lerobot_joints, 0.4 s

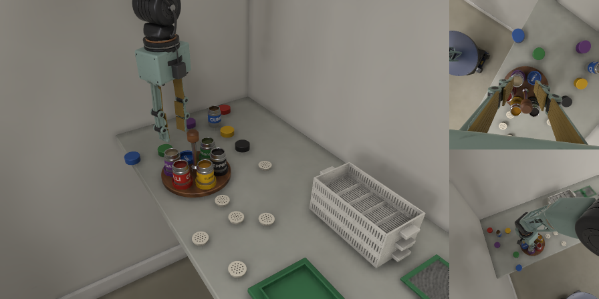R joints -22 39 108 0 32 89, 716 277 157, 0 0 -100, 92 39 1, 60. Torso joints 166. Camera 406 -578 694, 40 72 -57, 86 -50 -3
{"j1.pos": -21.9, "j2.pos": 39.5, "j3.pos": 108.0, "j4.pos": 0.2, "j5.pos": 32.1, "j6.pos": 88.7, "grip.pos": 34, "t1.pos": 166.5}

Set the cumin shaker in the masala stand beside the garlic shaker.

{"j1.pos": -23.7, "j2.pos": 44.2, "j3.pos": 95.0, "j4.pos": 0.2, "j5.pos": 40.6, "j6.pos": 90.5, "grip.pos": 34, "t1.pos": 166.3}
